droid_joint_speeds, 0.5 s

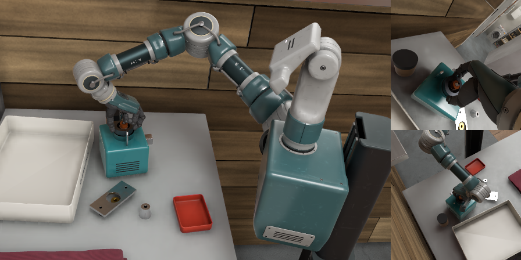R joints 116 34 -130 80 -64 108 -2, 515 -260 144, -1 1 -100, -81 -59 1, 50, tips 15 10 124, 24 76 125, 6 75 125, -10 40 60, -21 39 54. Torso joints 622. Base. Camera 183 781 953, 9 -80 -59, -98 -19 11

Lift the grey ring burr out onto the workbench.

[0.15, -0.01, 0.00, -0.02, 0.07, 0.13, -0.05, 0.63, 0.000, 0.000, 0.000, 0.000, 0.000, 0.000, 0.000, 0.000, 0.000, 0.000, 0.002, -0.006, -0.001, 0.004, -0.006, 0.000, 0.000, 0.000, 0.000]
